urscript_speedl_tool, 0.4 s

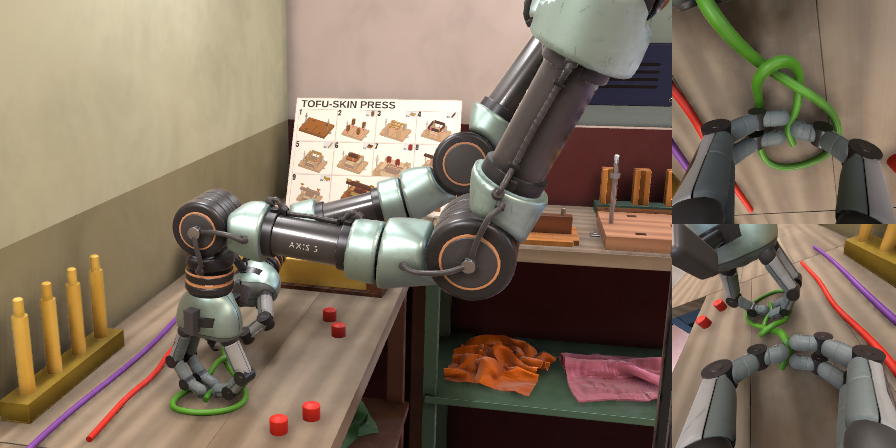R -152 449 1038, -23 47 -85, -91 21 36, 0, tips 0 -4 129, 12 13 128, -12 12 130. L -165 478 945, -5 100 6, 87 7 -49, 2, tips 0 15 129, 12 -3 131, -12 -6 130. Base. Camera 1278, 0 26 97, 100 0 0

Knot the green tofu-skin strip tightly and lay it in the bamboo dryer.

speedl(in_tool([-0.001, 0.001, -0.003, 0.00, 0.00, 0.00]), a=5) # right
rq_move(255) # right
set_thumb([0.000, 0.000, 0.000]) # right
set_index([0.000, 0.000, 0.000]) # right
set_middle([0.000, 0.000, 0.000]) # right
speedl(in_tool([0.001, 0.000, -0.025, -0.01, 0.02, -0.07]), a=5) # left
rq_move(255) # left
set_thumb([0.000, -0.007, -0.003]) # left
set_index([0.000, 0.006, -0.002]) # left
set_middle([0.000, 0.005, -0.004]) # left
set_base([0.000, 0.000, 0.000])
